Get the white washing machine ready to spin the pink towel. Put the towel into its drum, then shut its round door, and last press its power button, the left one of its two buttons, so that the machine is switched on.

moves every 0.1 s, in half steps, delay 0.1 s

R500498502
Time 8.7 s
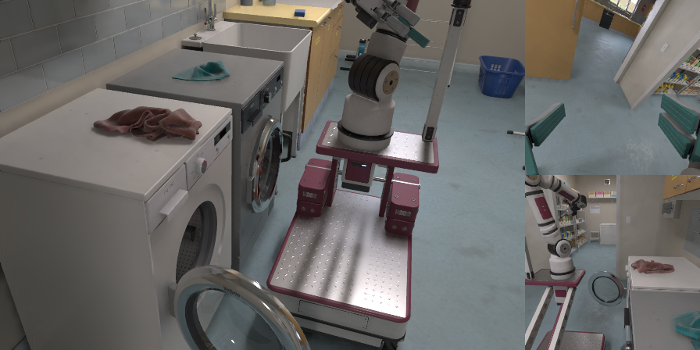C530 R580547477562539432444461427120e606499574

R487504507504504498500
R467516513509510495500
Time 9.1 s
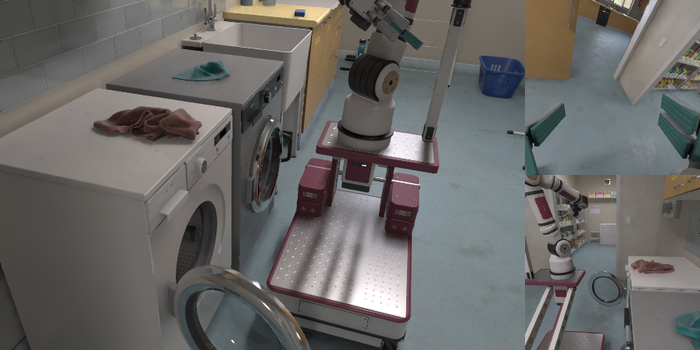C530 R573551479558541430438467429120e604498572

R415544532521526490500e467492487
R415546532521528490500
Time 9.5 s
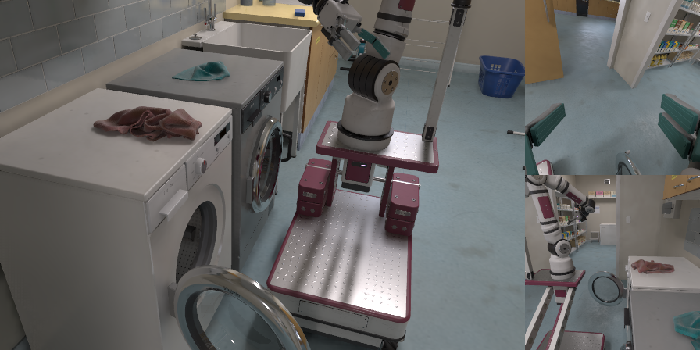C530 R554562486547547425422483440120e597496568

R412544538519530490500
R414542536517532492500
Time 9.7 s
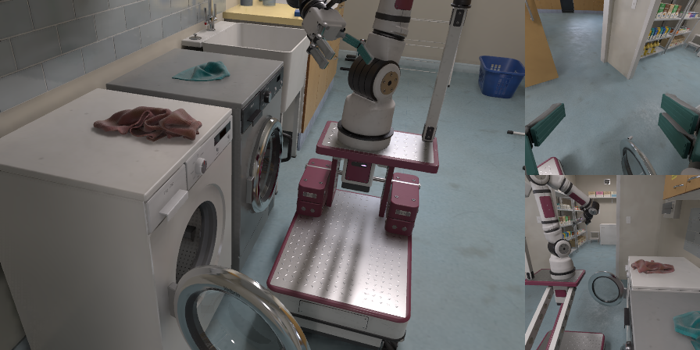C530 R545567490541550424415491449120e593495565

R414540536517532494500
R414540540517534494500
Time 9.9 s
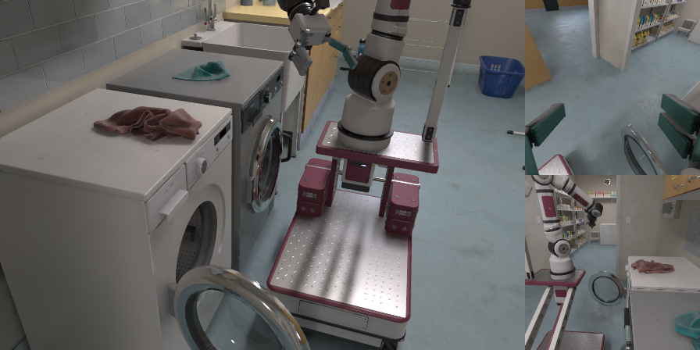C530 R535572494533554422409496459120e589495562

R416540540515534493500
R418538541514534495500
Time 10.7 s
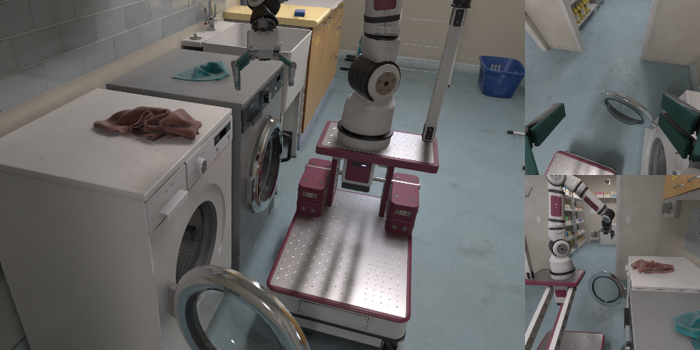C530 R499589513498568426401509511120e571495556

R425530547512534499500
R425528549512534499500
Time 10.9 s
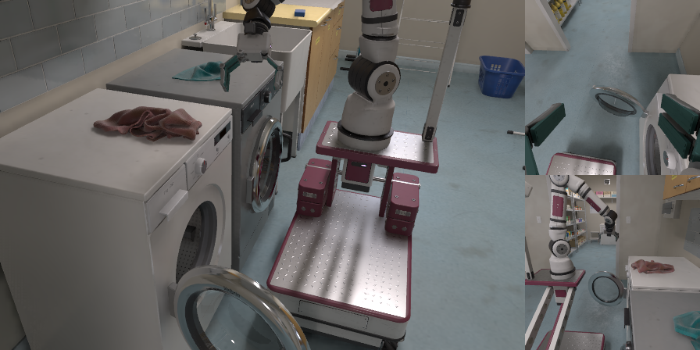C530 R491593519489571430403509524120e567496555

R427526549512536499500
R429526552512536499500
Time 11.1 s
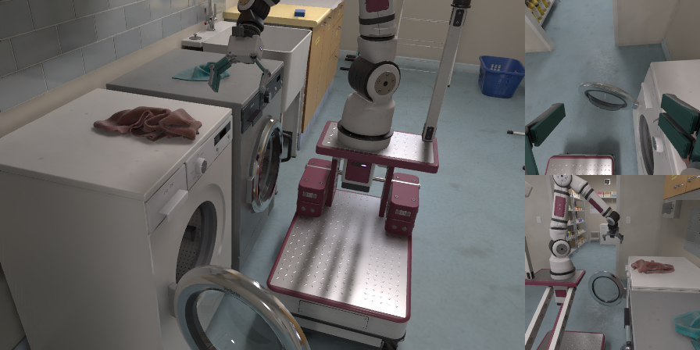C530 R483596524481574436408508537120e563497554

R429526552512536499500
R429526554512534497500e464508497
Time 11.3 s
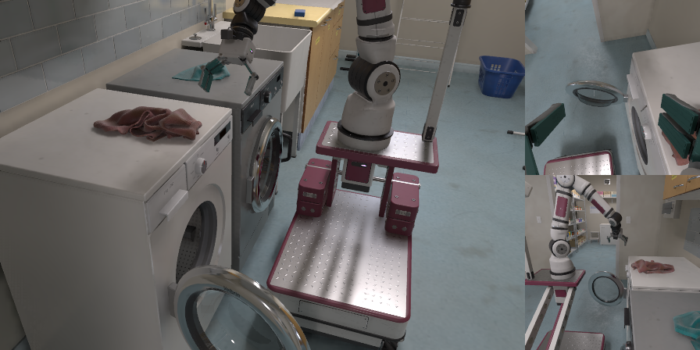C530 R475600530473577442413507550120e559498553

R431524554514534497500
R431522556514534497500
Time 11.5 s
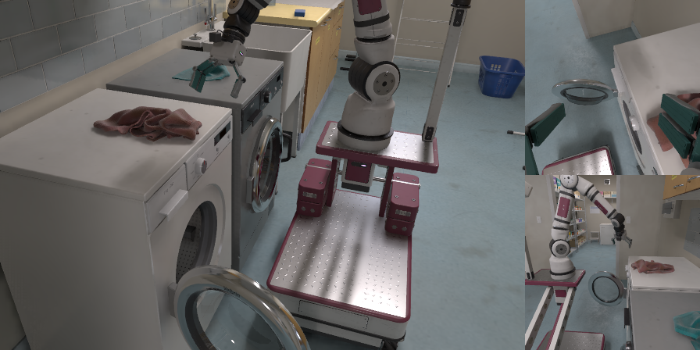C530 R467603536468580450421506560120e554499553

R433522556514534497500
R432522558514536497500
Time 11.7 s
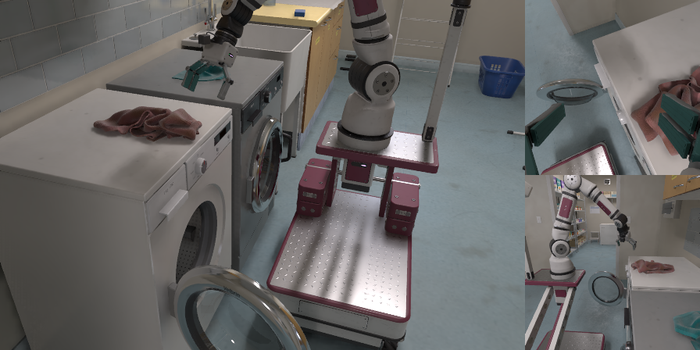C530 R459606543463583459429503571120e549501551

R434520558514534495500
R432520560514534495500
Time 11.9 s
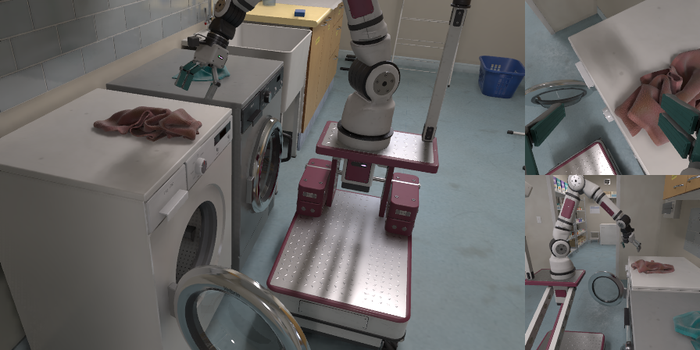C530 R452608549460586468439501579120e544503549

R436518560513534493500
R438516561513532493500
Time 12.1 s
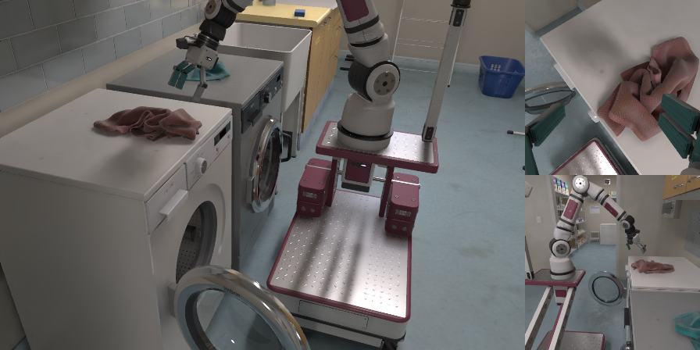C530 R444611556459589478450498587120e538506546

R447514551511526493500
R460510542509522493500
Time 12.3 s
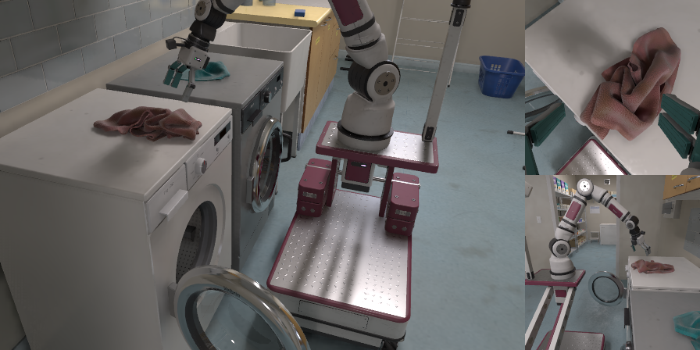C530 R438613562460591486459496591120e532510543

R475504528506514497500
hold
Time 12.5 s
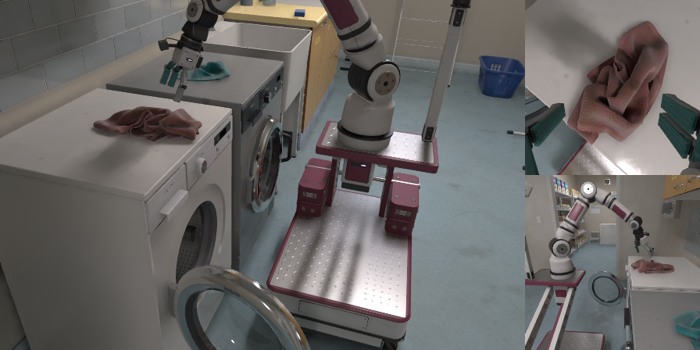C530 R435614565461592490464495593120e529512541

hold
hold
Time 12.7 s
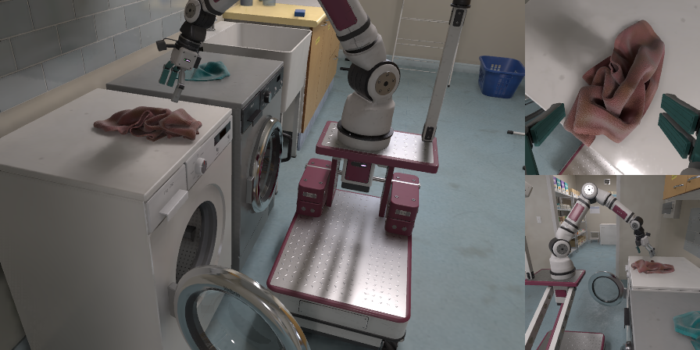C530 R435614565461592491465494593120e528512541

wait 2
R502494502
hold
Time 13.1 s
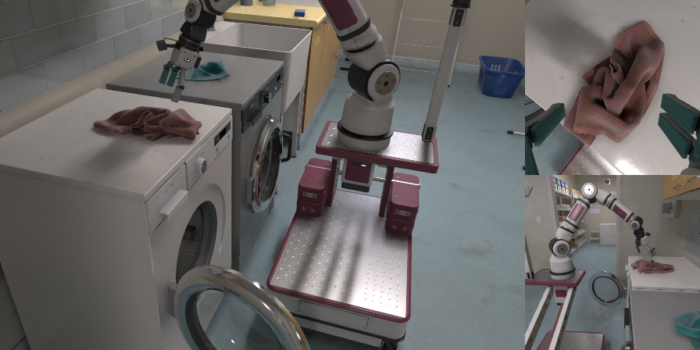C530 R435614565461592491465494593120e529512541

hold
R502498500500502500500
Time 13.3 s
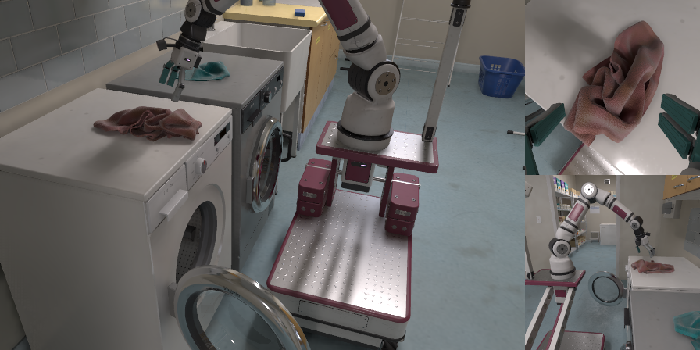C530 R435614565461592491465494593120e529512541

R494516499500506500500
R486536499498510498500
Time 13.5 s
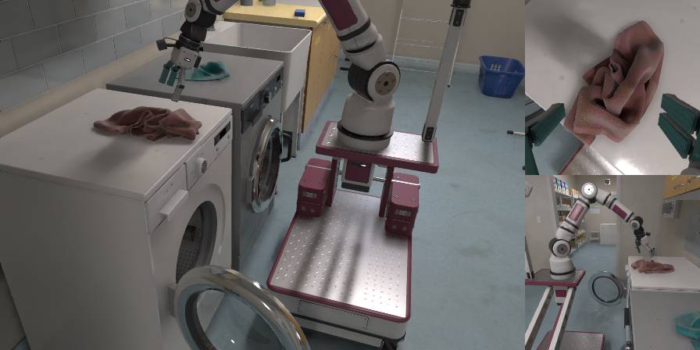C530 R435614565461592491466494594120e528513541

R480548496498514498500
R478552496498516500500
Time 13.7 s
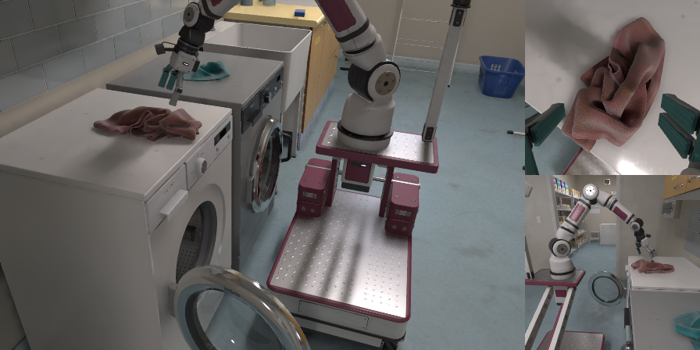C530 R432619565461592492470495595120e523517539

R476554494498514500500
R478550498498514498500
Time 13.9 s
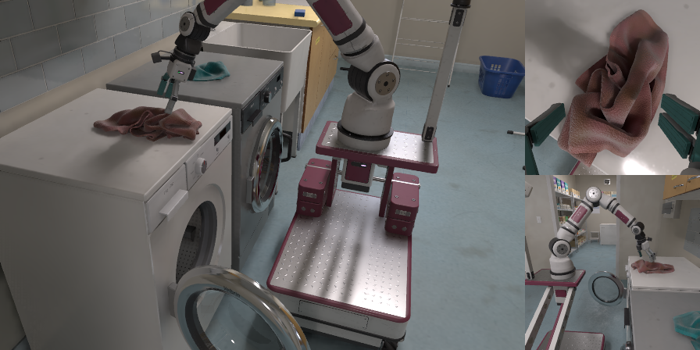C530 R430626564461592494476496597120e519520538

R482544496498512498500
R486530497498510500460
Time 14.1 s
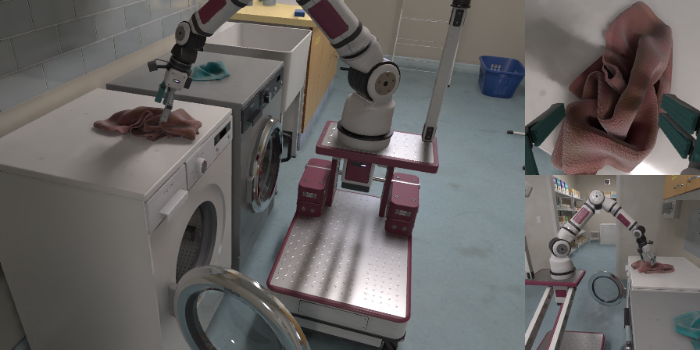C530 R427632564462593496481497598120e515524537

R494512499500506502460
R500498500500502502460
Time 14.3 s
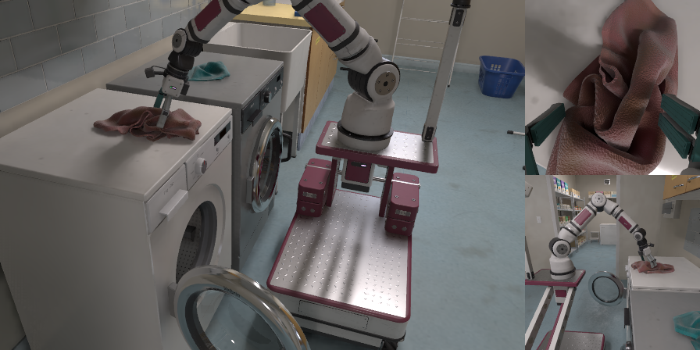C530 R426635564462592496484497599109e514526536

R502492500500500500460
R502492502500500500490
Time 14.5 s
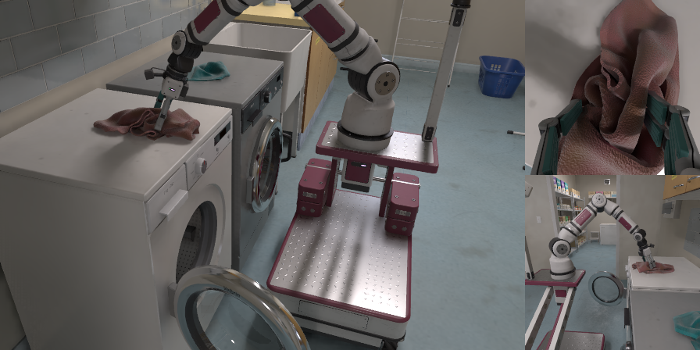C530 R426634563462592496484497599073e514526536

R502492500500500500490
R502492500500500500490
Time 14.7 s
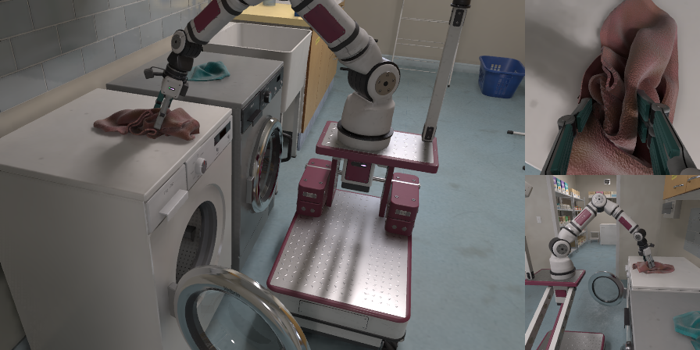C530 R426634564462592497484497599059e514525536

R502494500500500500490
R502494502500500500490
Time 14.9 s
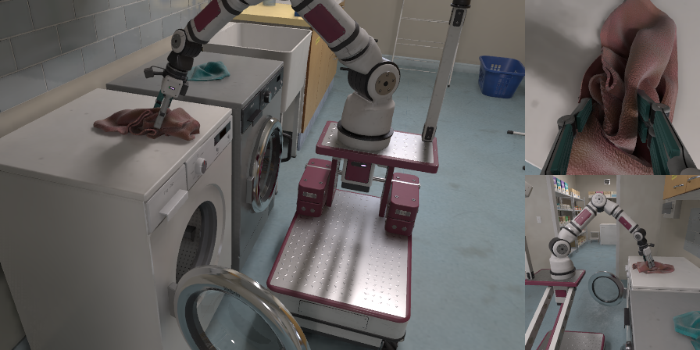C530 R426634563462592497484497599053e514525536

R502496502500500500490
R502496500500500500490
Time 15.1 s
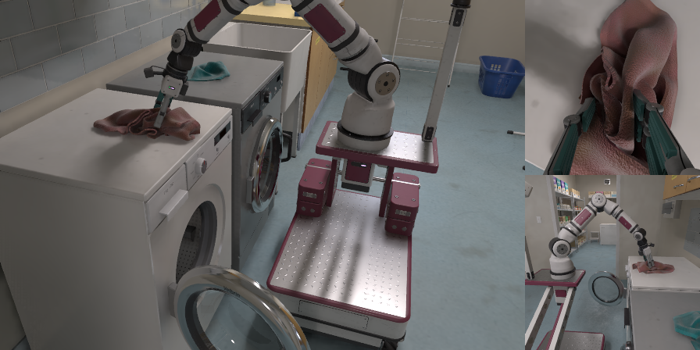C530 R426633564462592497484497599046e514525536

R502496500500500500490
R502496502500500502490
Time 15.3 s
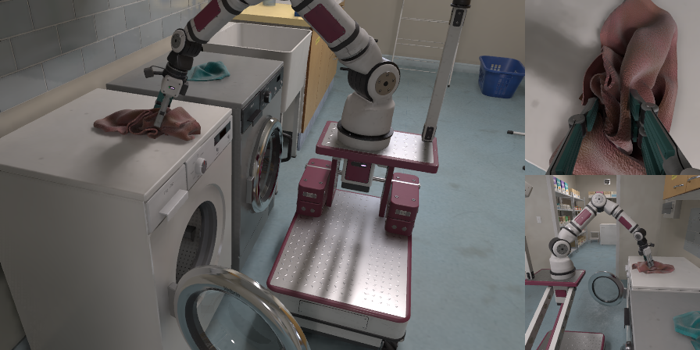C530 R426633563462592497484497599037e514525536

R502496502500500502490
R502496500500500500490
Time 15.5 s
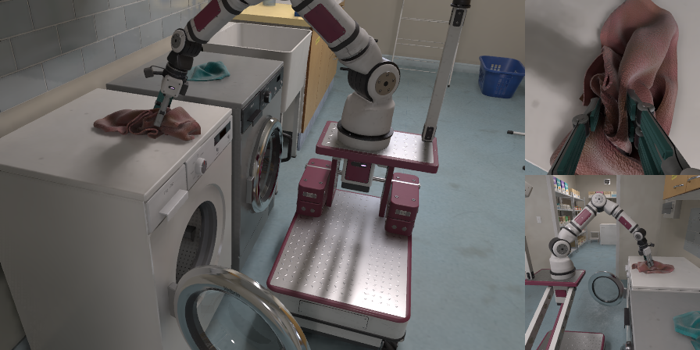C530 R426634564461592497485497599033e515525536

R502496500500498500490
R502496502500498500490
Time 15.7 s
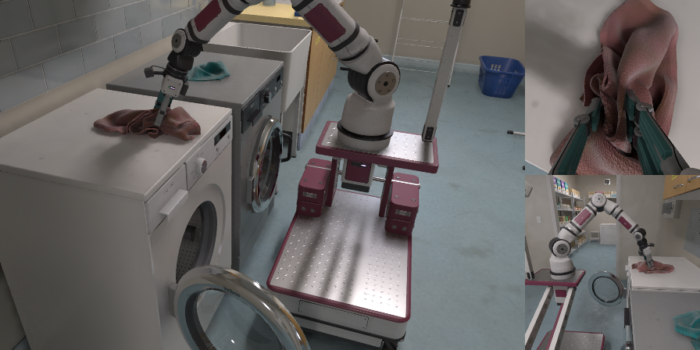C530 R426633563462592497484497599029e515525536

R502496502500500500490
R502496500500500500490
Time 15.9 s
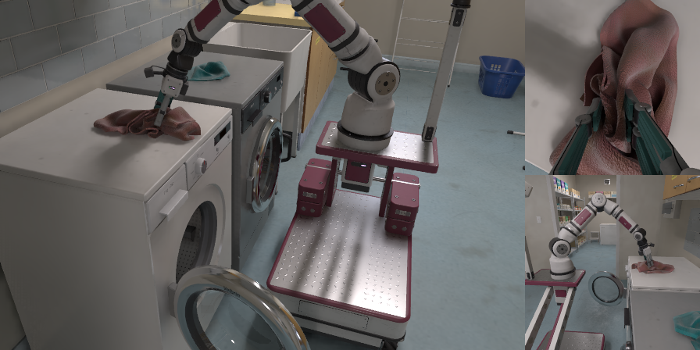C530 R426633564462592496484497599028e514525536

R502496500500500500490
R502496500500498500490
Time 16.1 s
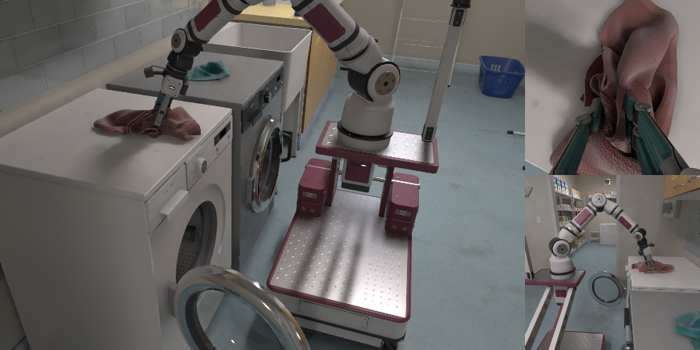C530 R426633564462592497485497599027e514525536

hold
hold
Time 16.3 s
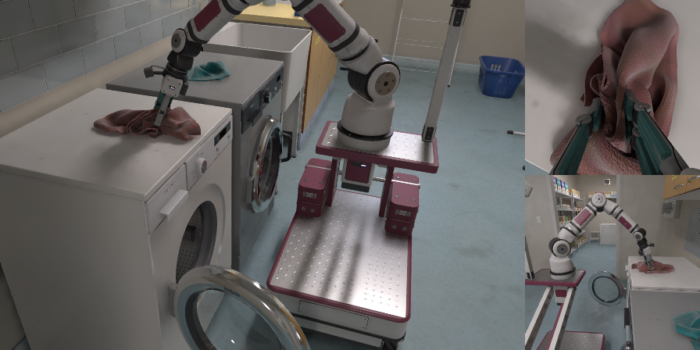C530 R426633563462592496484497599027e514525536

hold
R506478499
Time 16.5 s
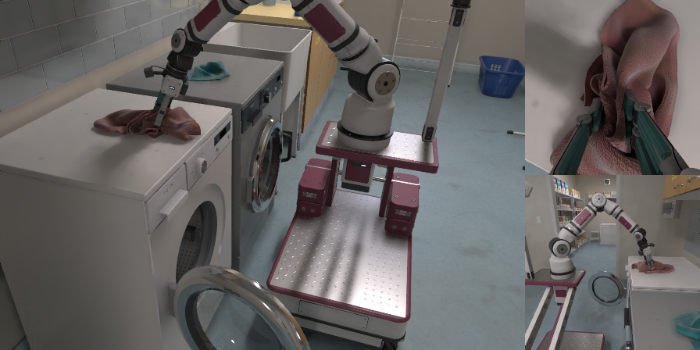C530 R426633563462592496484497599027e514525536

R508458497
R517434492
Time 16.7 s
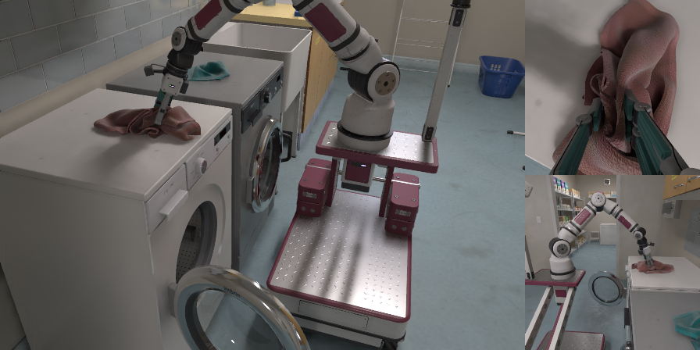C530 R426629563462592496484497599027e517523535

R526418482500498500500
R539414471502496500500
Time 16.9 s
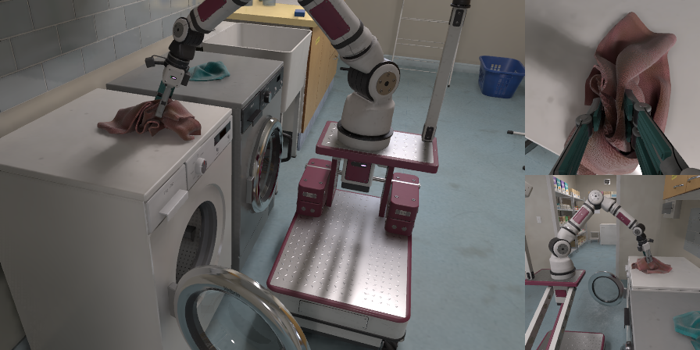C530 R429621561462592496484497599027e522519534

R550420460
R563438452500496498500
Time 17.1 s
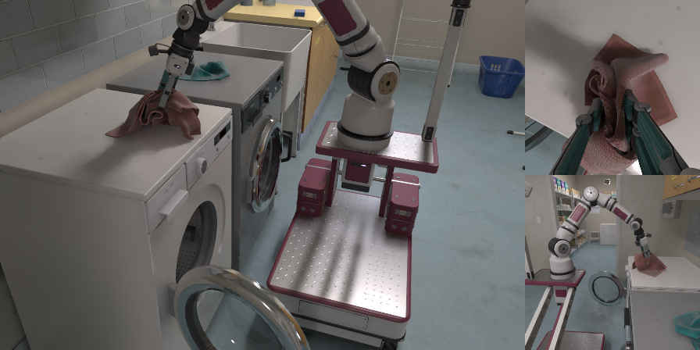C530 R434612557461592497483497598027e531514531

R571456446500494498500
R578474441500494498500
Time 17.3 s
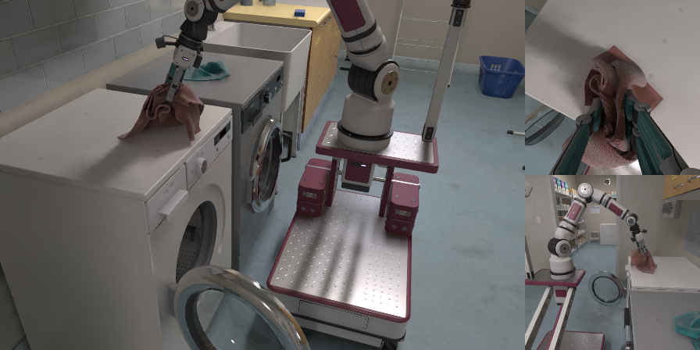C530 R442608551462592496482497598027e539509530

R582490439502494498500
R582506439502494498500
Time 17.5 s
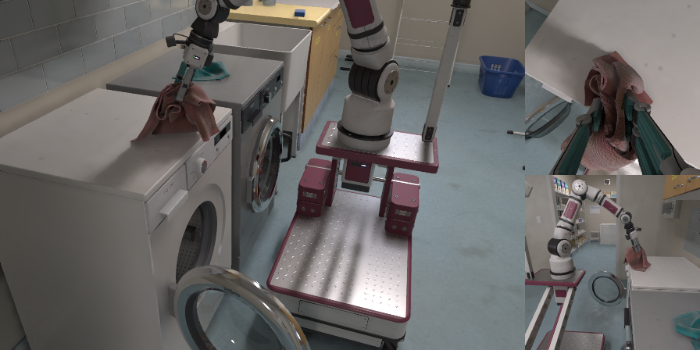C530 R451607544462592496480496598027e548505529

R580514439
R578522439500494498500
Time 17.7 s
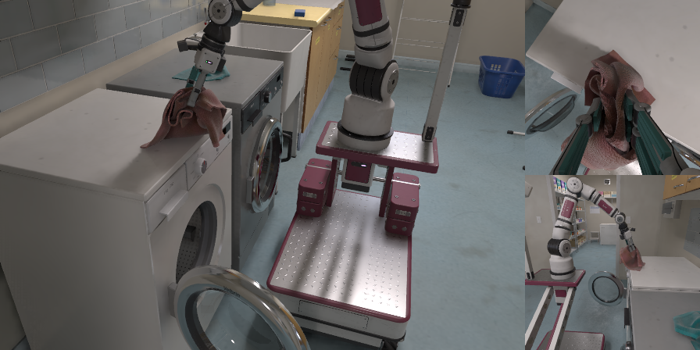C530 R459608537462592496479496598027e555503529

R578528439
R573530445500494498500
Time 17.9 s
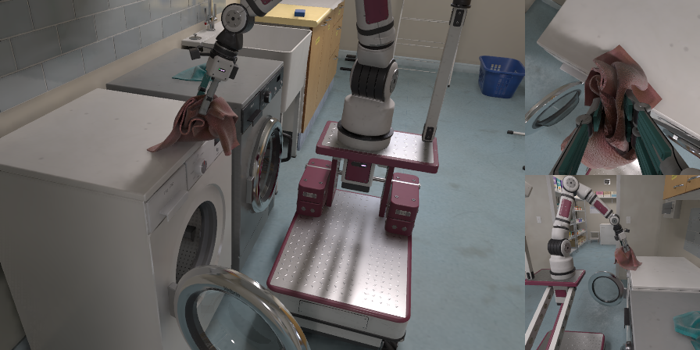C530 R467612530463593495478496597027e560501529

R571532446500494498500
R558528457
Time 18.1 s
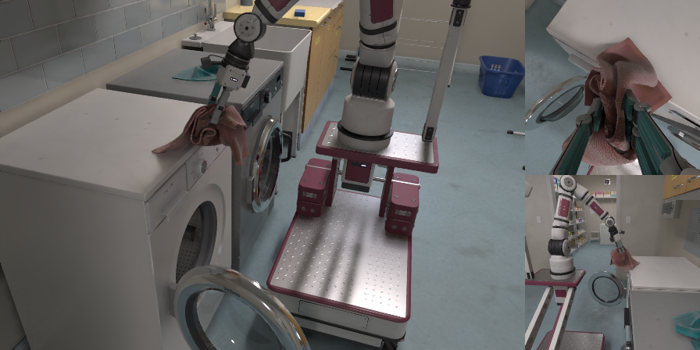C530 R475616524463593495477496597027e564501528

R541520470500496500500
R522508484500496500500
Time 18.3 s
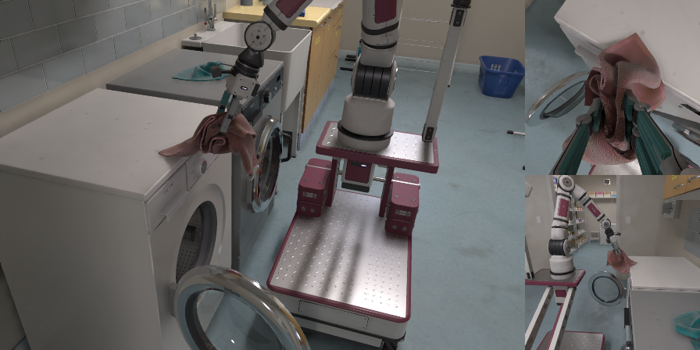C530 R480619520463593495476496597027e566501527

hold
R502496502
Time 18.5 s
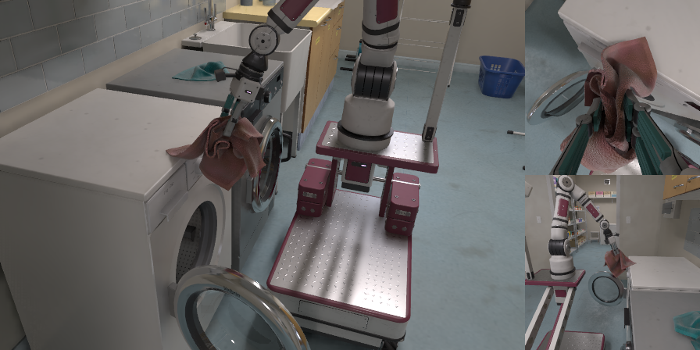C530 R481619519463593495476496597027e566501527

R502496502500496500500
hold
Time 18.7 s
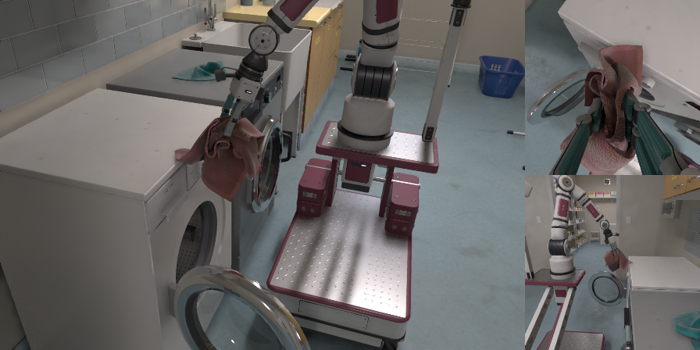C530 R481619520463593495476496597027e566501527

hold
hold
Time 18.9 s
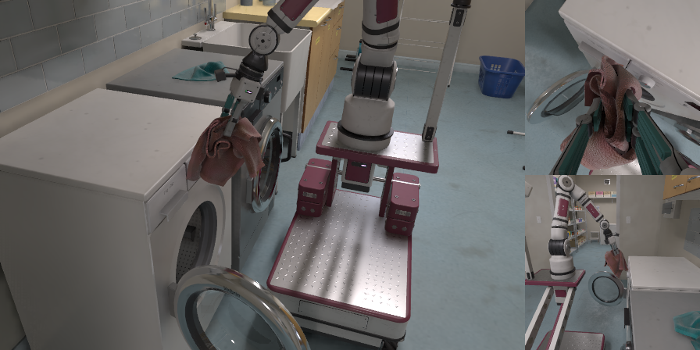C530 R481619520463593494475496597027e566501527

hold
hold
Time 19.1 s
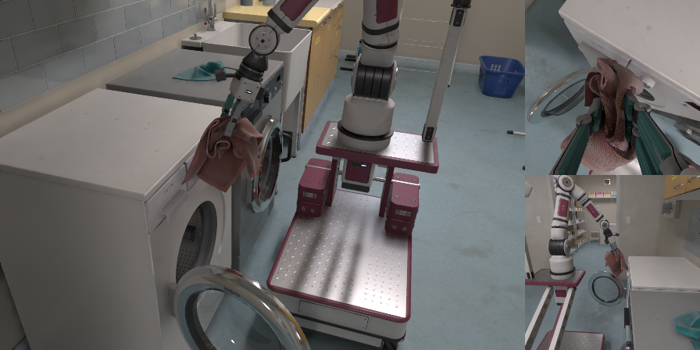C530 R481619520463593494475496597027e566501527

hold
hold
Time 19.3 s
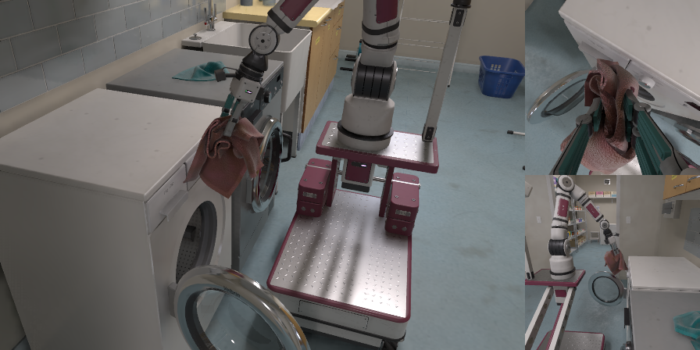C530 R481619520463593494475496597027e566501527

hold
hold
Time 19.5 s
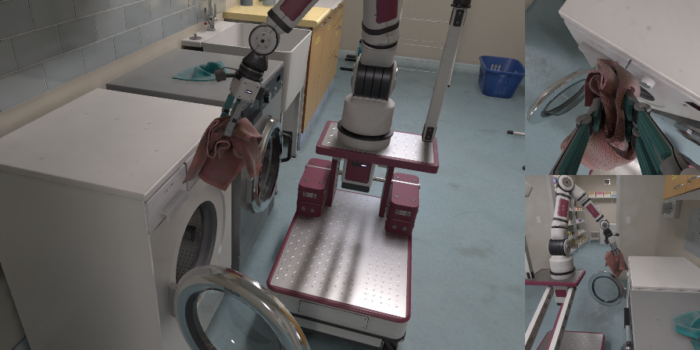C530 R481619520463593494475496597027e566501527

hold
R500496502500496500500
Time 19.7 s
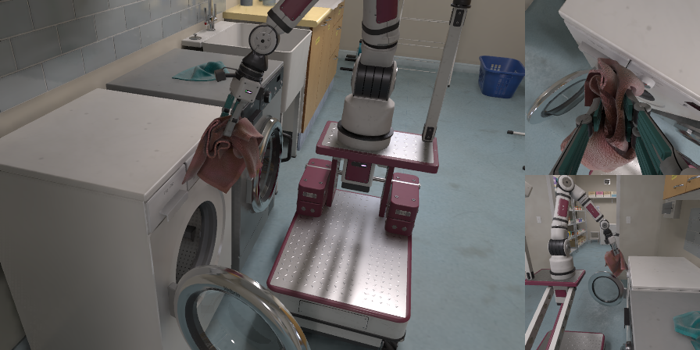C530 R481619520463593494475496597027e566501527

hold
hold
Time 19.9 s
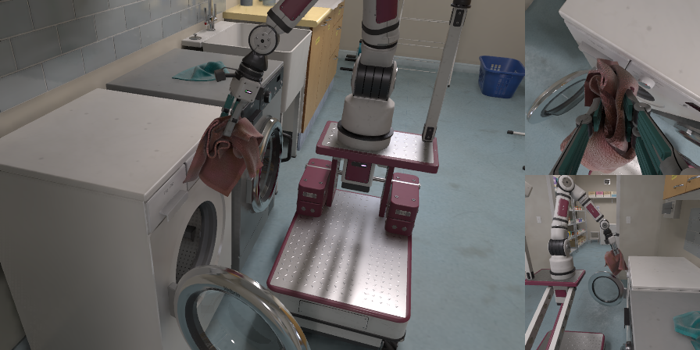C530 R480619520463593494475496597027e566501527

hold
hold
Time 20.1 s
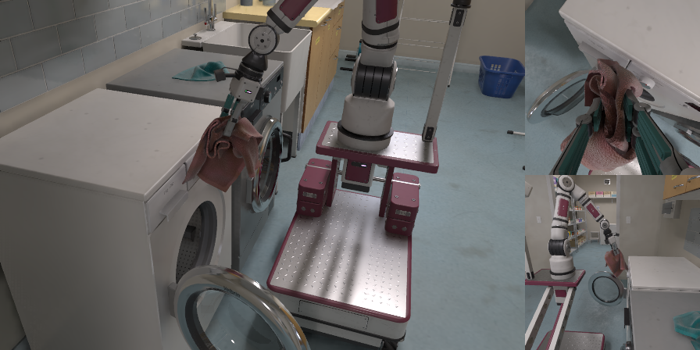C530 R480619520463593494475496597027e566501527

hold
R502522500502498498500
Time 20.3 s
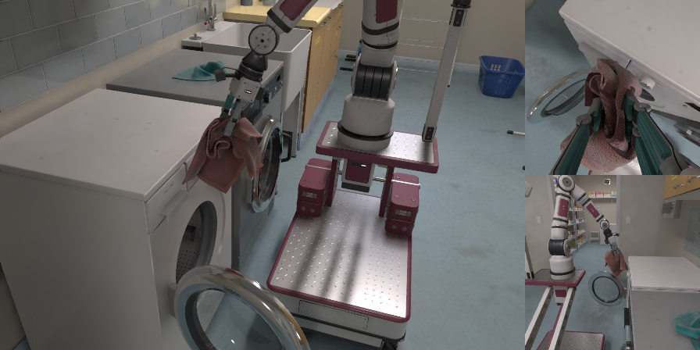C530 R480619520463593494475496597027e566501527

R500550502502498496500
R496576504505496494500
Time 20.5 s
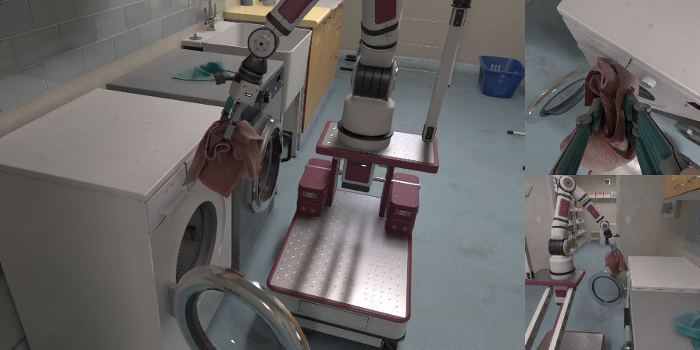C530 R480625520465594495475495597027e561503524

R496588504505496494500
R496592504505498494500
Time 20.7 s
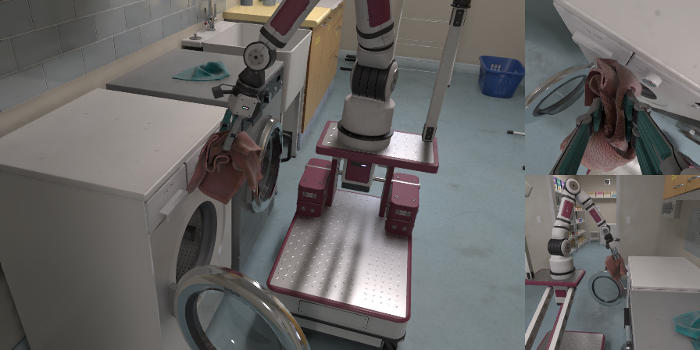C530 R480635520467594497474494597027e552506521

R497588506502498496500
R497582506502496498500
